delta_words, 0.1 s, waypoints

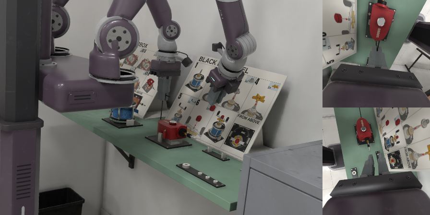R 187 320 1461, -17 79 58, 82 -22 53, 16. L 37 367 1644, -1 100 -1, -79 -1 -62, 2. Base. Camera 511, 2 24 97, 100 -8 0

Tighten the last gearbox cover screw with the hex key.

R right 0 L right 0 ccw 29 close 2 B501500500
